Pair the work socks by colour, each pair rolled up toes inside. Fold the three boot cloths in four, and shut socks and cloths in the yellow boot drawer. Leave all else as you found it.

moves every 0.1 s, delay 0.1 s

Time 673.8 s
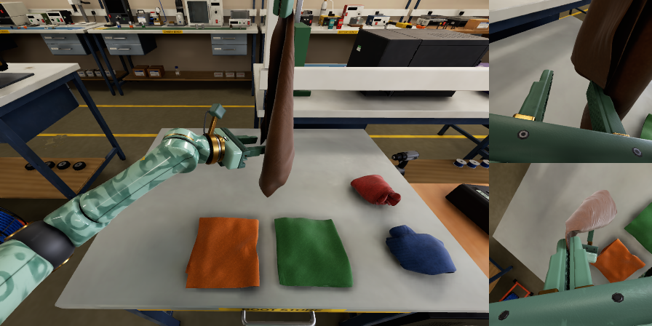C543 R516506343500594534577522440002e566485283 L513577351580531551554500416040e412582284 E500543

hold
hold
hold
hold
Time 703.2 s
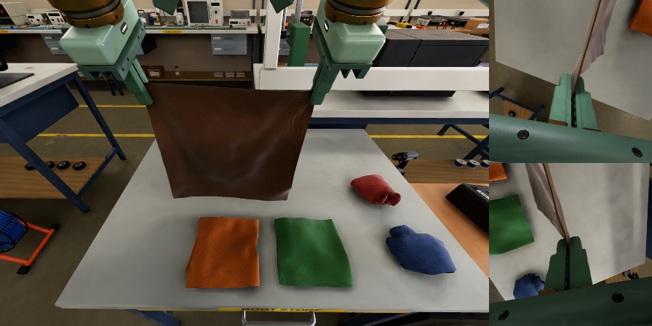C543 R533535331500595531499469595002e595512292 L458537331500595531500531405002e398516286 E500543

R500514515 L500517517
R500513517501500500500 L500514519
R500511520 L500512520
R500511521502500500500 L500511521501500500500
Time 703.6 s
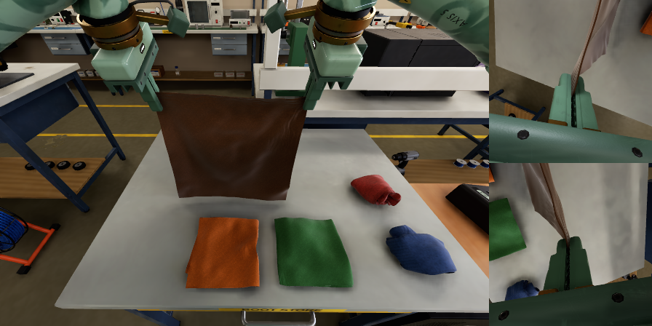C543 R532542340500595531499469595002e593519296 L457545340500595531500531405002e401524291 E500543

R500512520 L500511520502500500500
R500512520502500500500 L500512520
R500513519e492520507 L500514519502500500500e509519508
R500515518502500500500 L500515518
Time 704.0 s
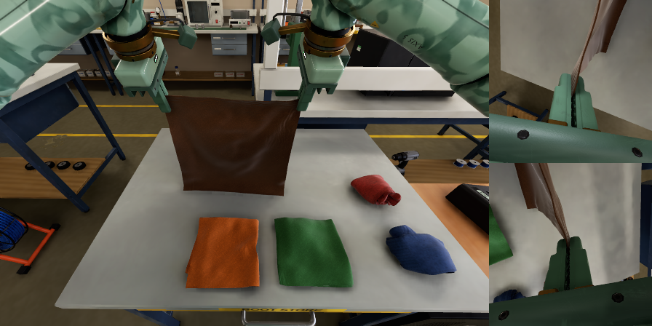C543 R532548349500595533499467595002e589527299 L457551349500595533501533405002e405530294 E500543

R500516518 L500516518
R500516518 L500515518502500501500
R500516517502500500500 L500515517
R500516517 L500516517502500500500
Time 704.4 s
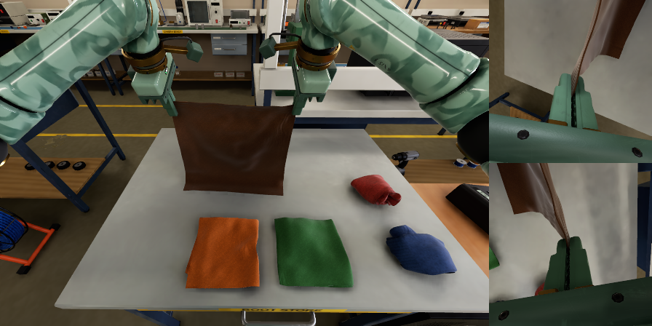C543 R532554356500594533500467594002e587532300 L458557356499594534500534406002e408536296 E500543

R500516517502500500500 L500517517
R500516517502500500500 L500517517502500500500
R500517516503500500500 L500517517502500500500
R500517516 L500516516502500500500
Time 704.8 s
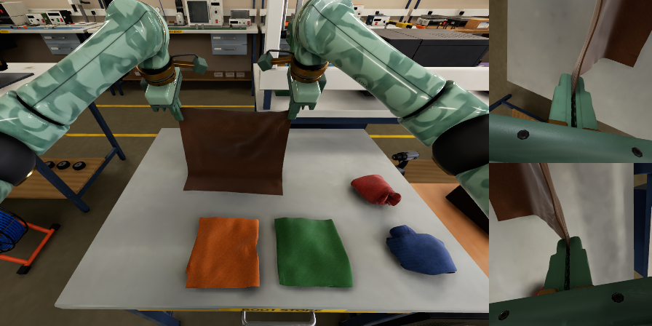C543 R532563364500593536500464593002e583541302 L457566365499593536500536407002e412544298 E500543

R500517516502500500500 L500517516503500500500
R499517516502500500500 L500517516
R500518516503500500500 L500517516502500500500
R500518515 L500518515502500500500
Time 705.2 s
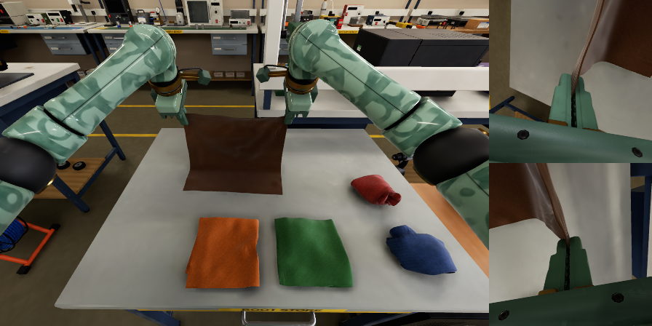C543 R532570371500593538500462593002e580545302 L457573372499593537500537407002e415548298 E500543

R500517514502500500500 L500518515502500500500
R500517514502500500500 L500517514502500500500
R500514511 L500514511502500500500
R500509507502500500500 L500509507502500500500
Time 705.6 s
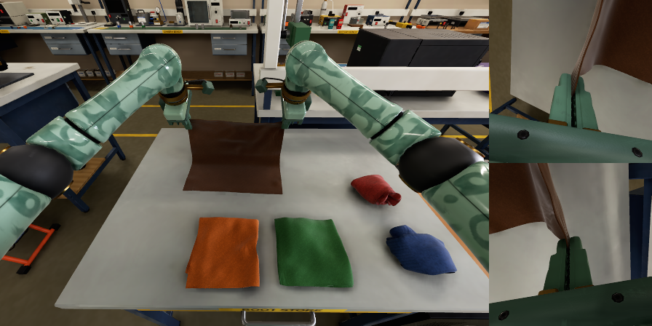C543 R532579378500592540500460592002e576550302 L457581379499592539500539408002e420552299 E500543

R500504503 L500503503
hold
hold
hold
hold
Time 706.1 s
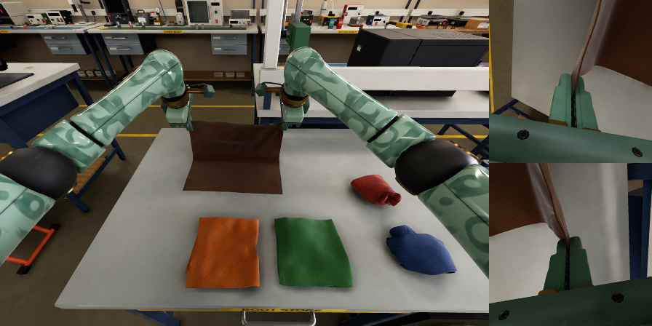C543 R532580379500591541500459591002e576551302 L457583380499591540500540409002e420553299 E500543

hold
hold
R499501495501500500500 L500502496501500500500
R499503490 L500504493502500499500
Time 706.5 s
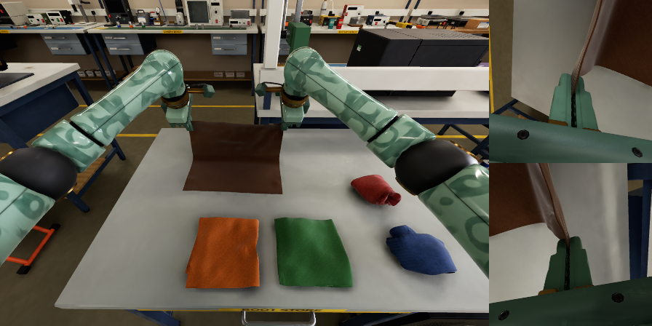C543 R532580379500591541500459591002e576551302 L457583380499591540500540409002e420553299 E500543

R498506485502499500500 L499507489502500499500
R498508482503499501500 L498508487503500500500
R498510481503500501500 L498510486503500500500
R498510481502500500500 L499511486503500500500
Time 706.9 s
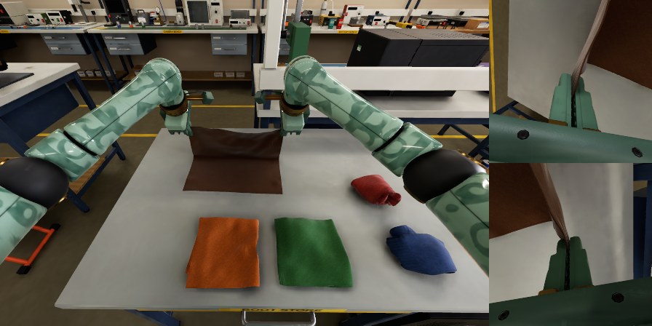C543 R532583373500590544499456590002e581555300 L457585376500590544500544410002e415557297 E500543

R498511482503500500500 L498511486503500500500
R499512482503500500500 L498511486504500500500
R499512483504500500500 L499512486504500499500e488516489
R498513484504499500500 L499513486504500500500
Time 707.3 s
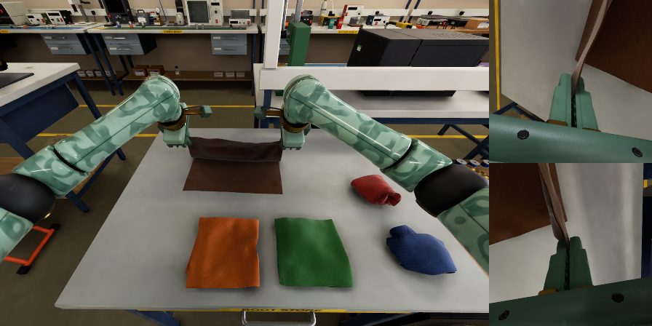C543 R531588366499588548500452588002e587560297 L456590370500587549501549413002e408562292 E500543

R498514485504499500500 L498513486504500500500
R499514485504500500500 L499513486504500500500
R500514485504501500500 L499513486505500500500
R499514486504500500500 L499514487505500500500
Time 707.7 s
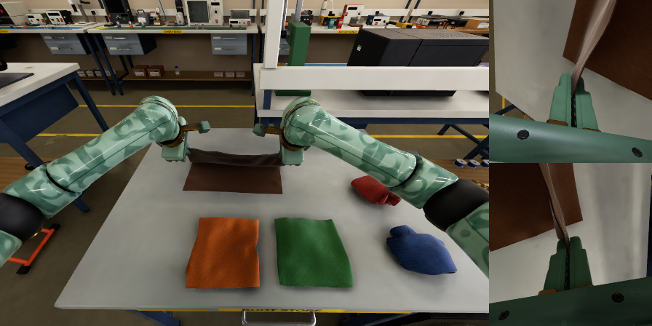C543 R530594358499584555499445584002e592567293 L456597363500584555501555416002e402569286 E500543

R499515486505500500500 L499514487504500500500
R499515486505500500500 L499513488504500500500
R499515486505500500500 L499512488505500500500
R499516487505500500500 L499512488505500500500
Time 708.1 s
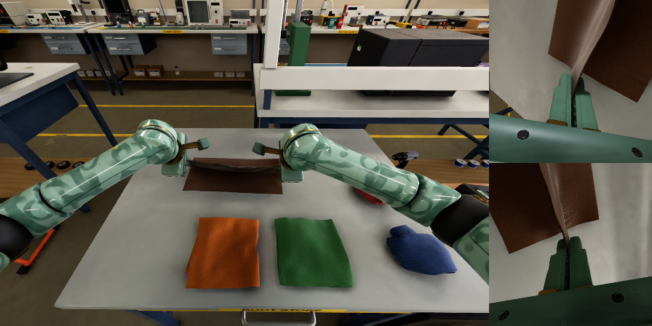C543 R530600353499580560500440580002e595571290 L455602358500581559501559419002e399573282 E500543

R499516488505500500500 L499513489505500500500
R499515488504500500500 L500513490505500500500
R499512490504500500500 L499509492504500500500
R500508493 L500506494503500500500
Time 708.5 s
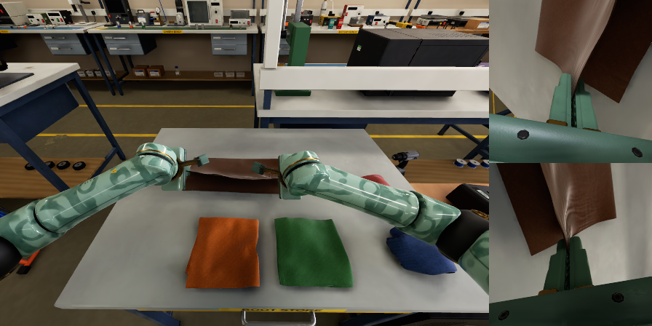C543 R530608347499575566500434575002e597577285 L455608353500575566501566425002e396577276 E500543

R500504497
R500501499
hold
hold
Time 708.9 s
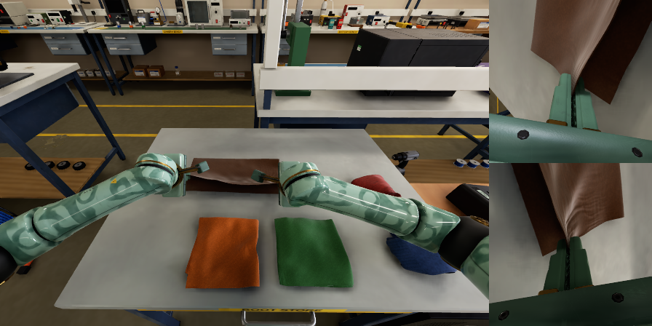C543 R530610346499575567500433575002e597578285 L455610352500574567501567426002e396578275 E500543

R500499500501500500500
hold
R500500498 L499500498
R500501496 L499501495
R500501495 L499501494500500501500
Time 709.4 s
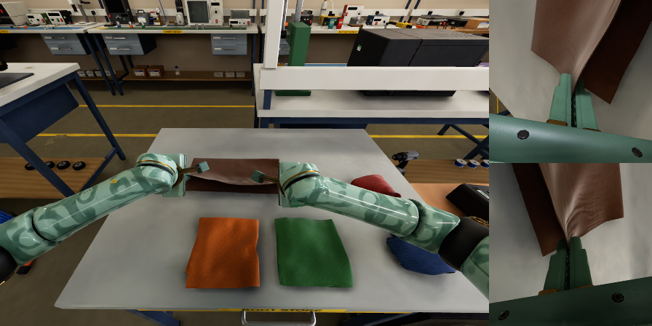C543 R529610346499574567500433574002e597578284 L455610352500574567501567426002e395578275 E500543

R500501495 L499500495
L500500497
hold
R500499499
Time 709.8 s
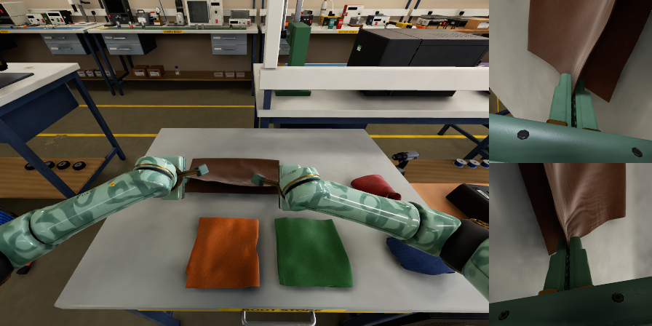C543 R530610344499574567500433574002e598579284 L455610350499574567500567426002e395578274 E500543

hold
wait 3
R500499500500500500516 L500499499500500500516
hold
hold
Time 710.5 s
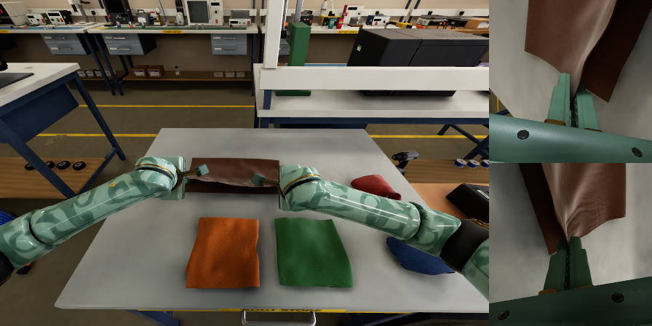C543 R530610344499574567500433574004e598579284 L455610350499574567500567426018e395578274 E500543

R500500499
hold
hold
hold
R500498494 L500498494
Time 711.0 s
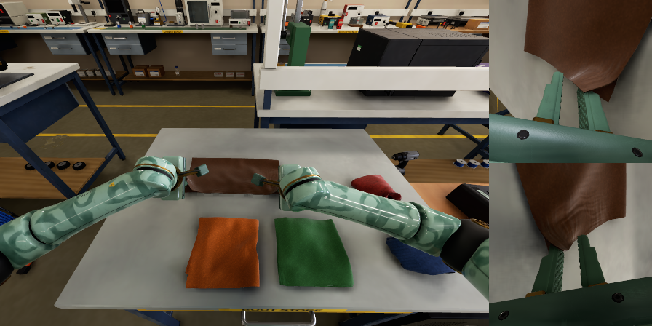C543 R530610344499574567500433574018e598579284 L455610350499574567500567426018e395578274 E500543

R500496487 L500496487
R501492482 L499492481
R501488479 L499489478500501500500
R502485480 L498486479
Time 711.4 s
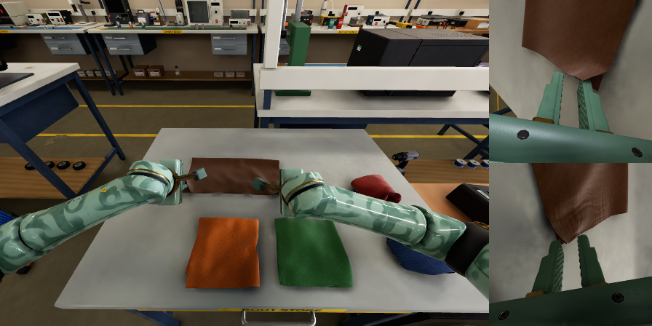C543 R530608338499574567500433574018e599579283 L455608344500574567500567426018e393578273 E500543

R503483482 L497482481
R505480484498500499500 L496479484498497498500
R507478487496500499500 L495478487495493496500
R509478489494500499500 L494478489493491494500
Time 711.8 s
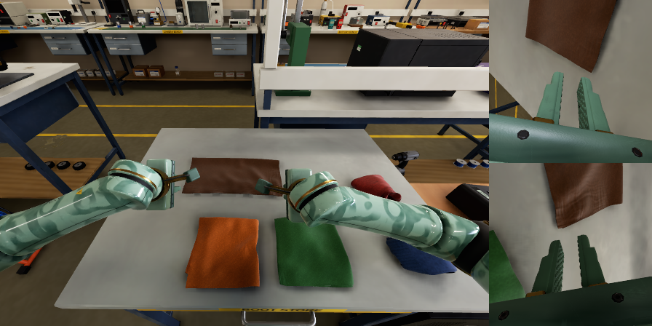C543 R532599330499576565499435576018e601576283 L453599335499576565505565424018e389574272 E500543

R512479489493501500500e506485504 L494479490492490493500
R514479490493501500500 L493479491491490493500
R515479491493500500500 L493479492491490494500
R517480493493500500500 L493480494492490494500
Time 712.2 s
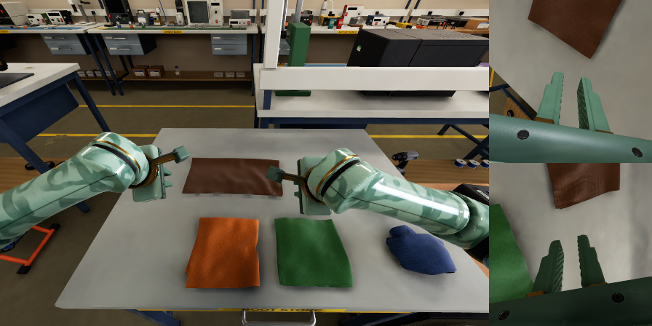C543 R537590326499582558499442582018e605569284 L450590332498584555523554419018e388567275 E500543

R518481494493500500500 L493481495492491494500
R519481495494501500500 L492481496493491494500
R519483496494501499500 L492482497493492495500
R515486498495500499500 L494486497495494496500
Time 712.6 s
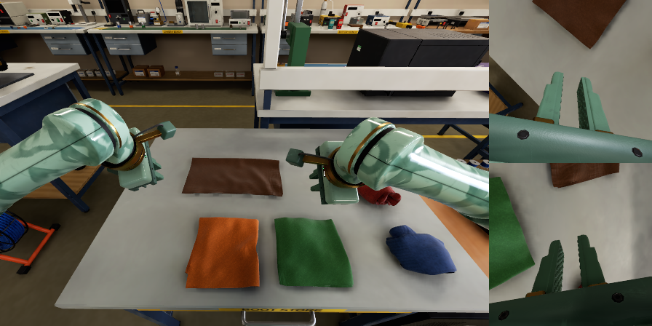C543 R544583324500586551500449586018e610562284 L447583330499588547536544418018e386561276 E500543

R511490499497500500500 L496491498496495497500
R506495499 L498495499
hold
hold
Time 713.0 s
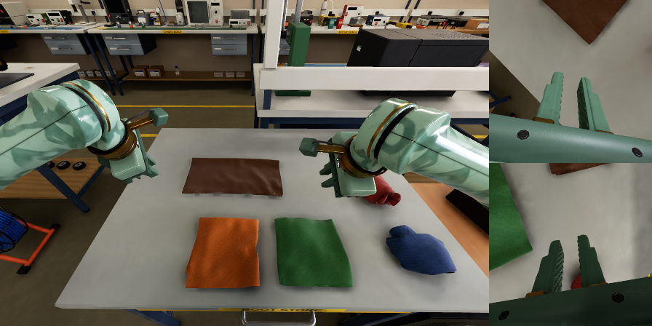C543 R548580324500588548500452588018e614557282 L446580330500591542542538418018e385556277 E500543

hold
L505500503499497499536
L510501505498493498500
L516502508497489498500
L519502510495487497500
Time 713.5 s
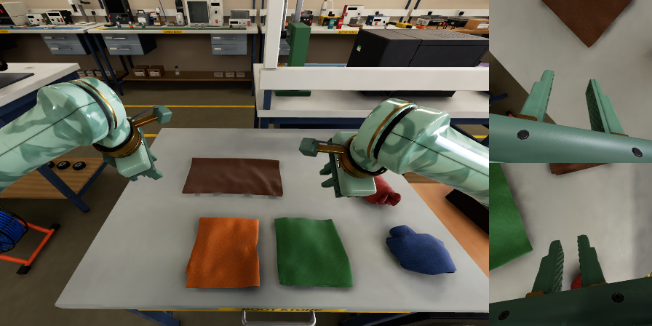C543 R548580324500588548500452588018e614557282 L448580331499591541547536420053e387555279 E500543

L521502511495486497500
L521502511495486497500
L521502511495486497500
L521502510495486496500
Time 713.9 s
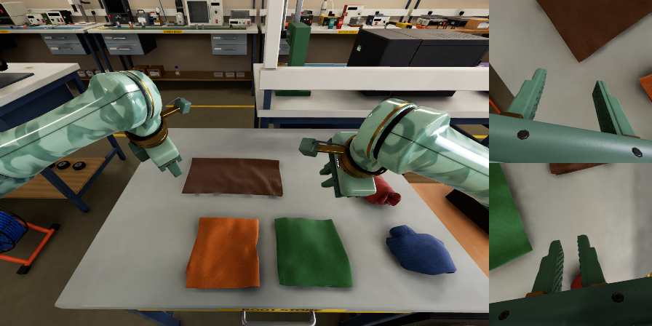C543 R548580324500588548500452588018e614557282 L457582336495595532566527430054e399550290 E500543

L521502510496486496500e523496514
L520501511496486496500e524497513
L521502511495486497500
L521502511495486497500
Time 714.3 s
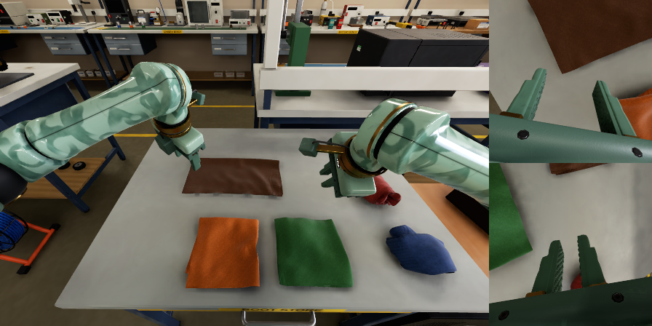C543 R548580324500588548500452588018e614557282 L466583342494597523581519445054e410548296 E500543

L522502510495486496500
L521501510496486496500
L521501510496486497500
L521502511496486496500
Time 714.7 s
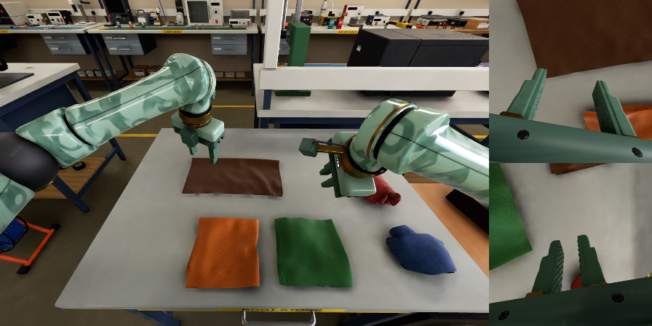C543 R548580324500588548500452588018e614557282 L475584346494599515591512460054e418546300 E500543

L522502511495486496500
L522502511495487496500
L522502511496487497500
L520501510496487497500
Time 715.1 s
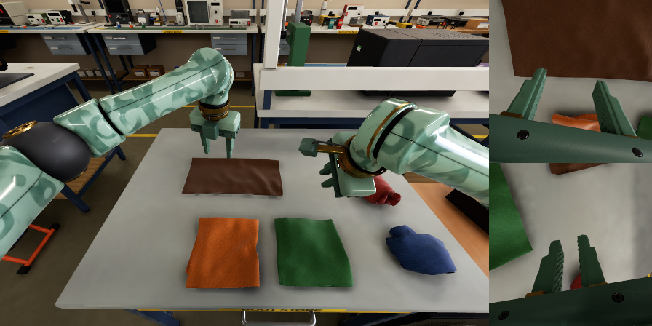C543 R548580324500588548500452588018e614557282 L484585351497600506598504480054e431543303 E500543

L516501508497489497500
L512501505498492498500
L506500502
hold
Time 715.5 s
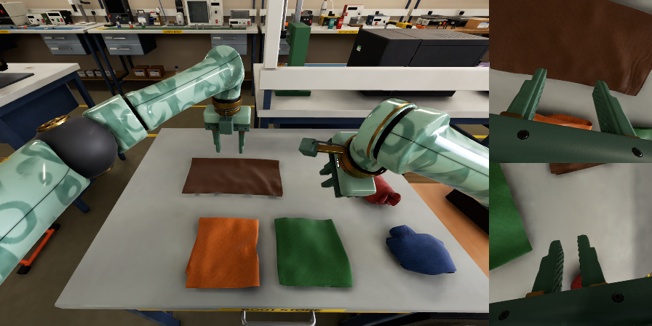C543 R548580324500588548500452588018e614557282 L491586355499600500600501496054e441542303 E500543

hold
hold
L500507501
L500515502
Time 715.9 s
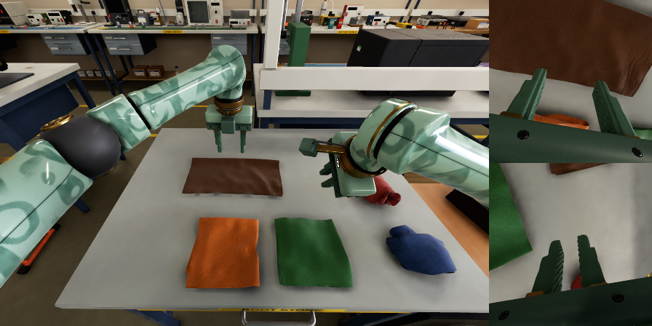C543 R548580324500588548500452588018e614557282 L492586355500600500600500497054e442542303 E500543

L501523503500500499500
L501528503
L501531503
L501531503
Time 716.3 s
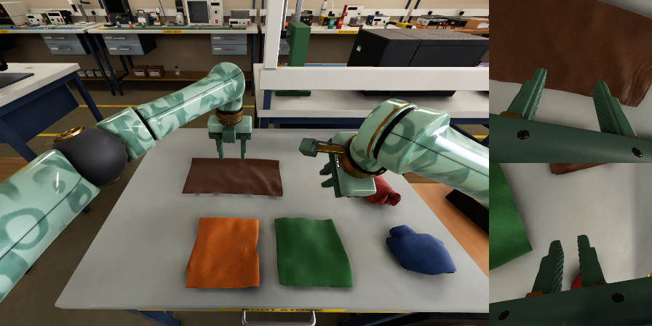C543 R548580324500588548500452588018e614557282 L492597356500600500600500497054e444549303 E500543

L500531503
L500530503
L501524503
L501516502
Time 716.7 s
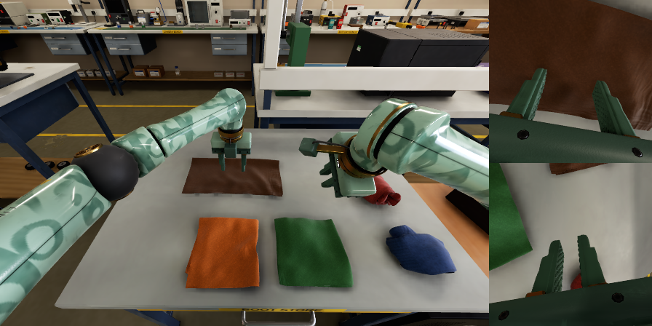C543 R548580324500588548500452588018e614557282 L492611358500600500600500497054e447555302 E500543

L500507500
hold
L500500500500499500500
L500500500
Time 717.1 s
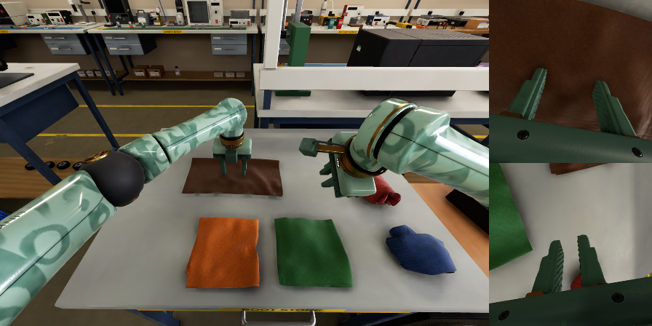C543 R548580324500588548500452588018e614557282 L492614358500600500600500497054e447556301 E500543

hold
hold
L500500499
L500501499
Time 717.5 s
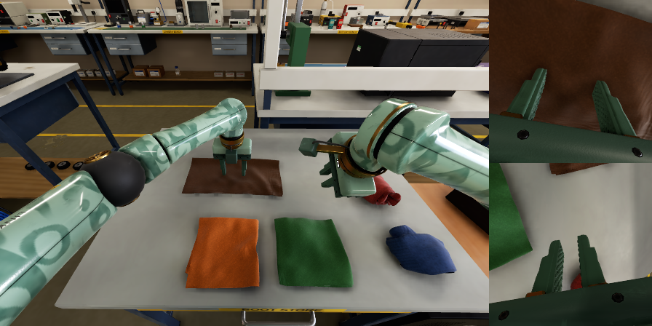C543 R548580324500588548500452588018e614557282 L492614358500600500600500497054e447556301 E500543

L500502499
L500502500
L500502500
L500502499
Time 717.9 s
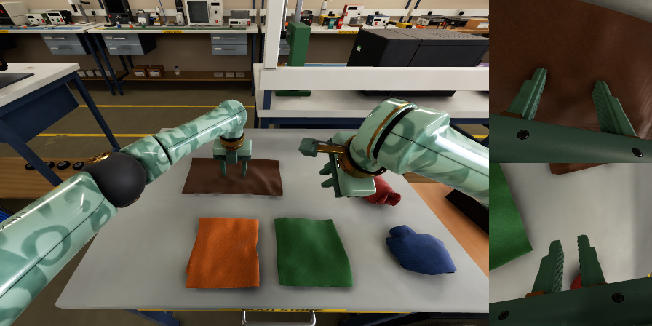C543 R548580324500588548500452588018e614557282 L492615358500600500600500497054e448557301 E500543

L500502499
hold
L500500500
hold
hold
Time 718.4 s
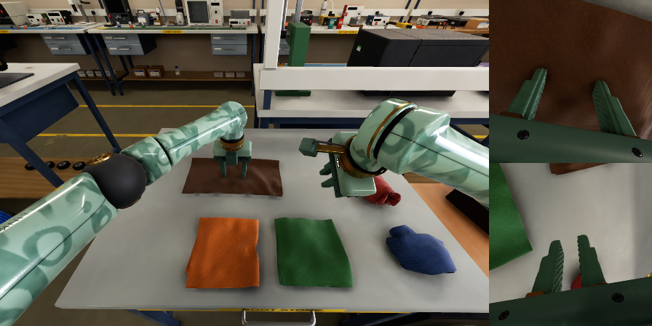C543 R548580324500588548500452588018e614557282 L492616358500600500600500497054e448557301 E500543

L500500500500500500490
L500500500500500500490
L500501499501500500490
L500501499501500500490
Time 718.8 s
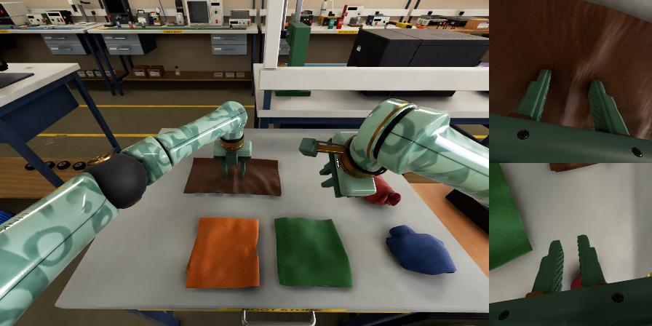C543 R548580324500588548500452588018e614557282 L492616358500600500600500497040e447557301 E500543

L499501499500500500490
L499502500499500500490
L500502500500500500490
L500502499500500500490
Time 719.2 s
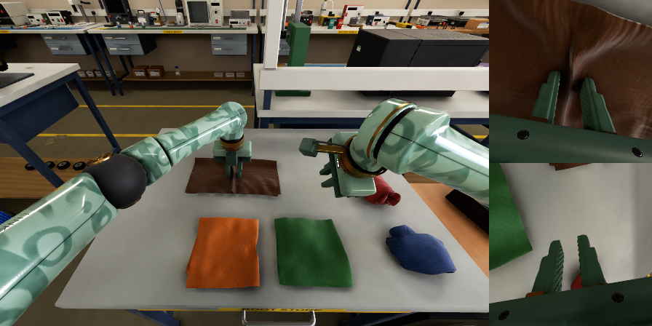C543 R548580324500588548500452588018e614557282 L492616358500600500600500497021e448557301 E500543

L500502499500500500490
L499502500500500500492
L499502500500500500494
hold
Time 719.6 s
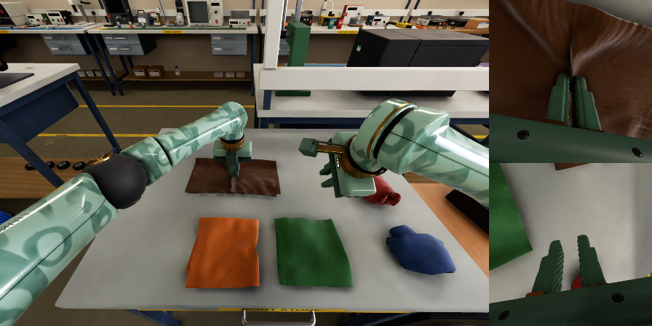C543 R548580324500588548500452588018e614557282 L492616358500600500600500497003e447557301 E500543

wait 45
L500499499
L500495499
L499489499500500500495
L499484499
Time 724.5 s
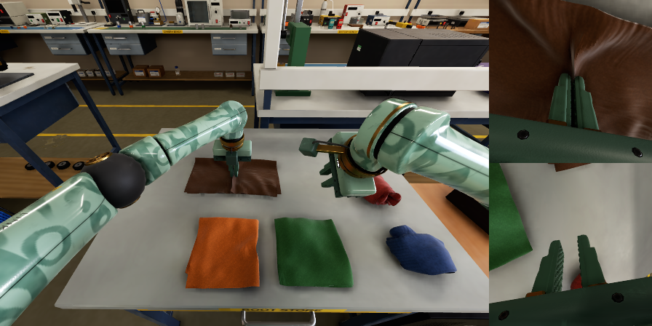C543 R548580324500588548500452588018e614557282 L492614358500600500600500497002e447556301 E500543

L500483499
L500484499
L500484499
L499484499
